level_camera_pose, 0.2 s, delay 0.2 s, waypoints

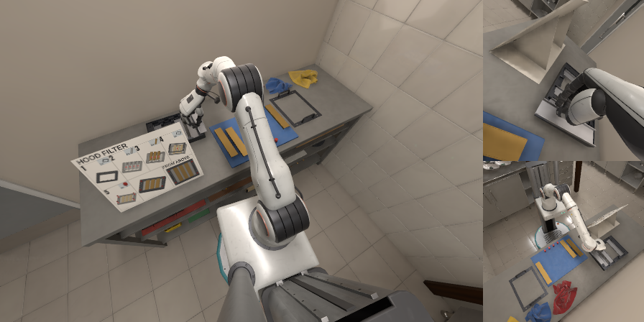R -261 701 647, -2 100 5, -90 1 -44, 0, tips 21 58 176, 34 75 177, 9 75 177, -14 61 80, -31 60 72. Base. Camera 1640, 0 87 50, 100 0 0
R435675412498600505410501456000t500500500i500500500m500500500r500500500l500500500 B500500500

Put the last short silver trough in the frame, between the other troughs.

R399675403500600501412500453000t503524490i497488495m499489494
